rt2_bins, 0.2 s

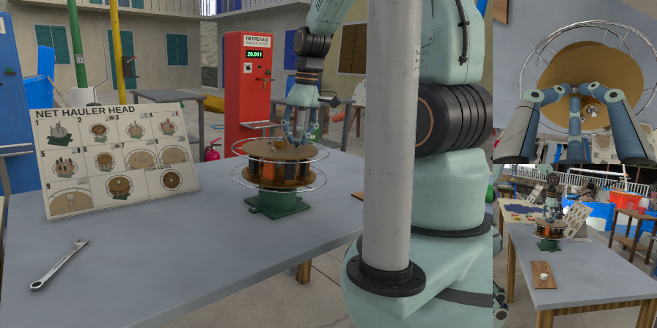R 348 -57 199, 3 6 -100, 22 97 7, 17, tips 0 -17 147, 14 8 146, -14 8 147. Base. Camera -271 539 403, 78 -54 -31, -56 -83 2

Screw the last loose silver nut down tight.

0 128 128 127 125 124 195 229 128 130 128 127 127 128 130 127 128 128 128 128
